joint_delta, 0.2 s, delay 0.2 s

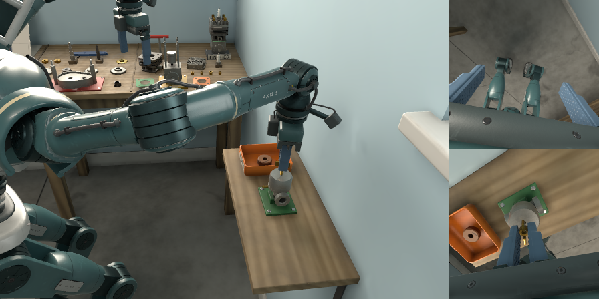R joints -31 120 23 76 117 -86 50, 448 -519 122, 0 0 -100, -78 -63 1, 13. L joints 122 16 -93 87 -59 98 -108, 416 22 220, 0 0 -100, 0 -100 0, 110. Torso joints 339. Base. Camera -111 -878 622, 58 57 -59, 72 -69 4

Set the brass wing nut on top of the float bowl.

R489499501495504505500487 B500500500
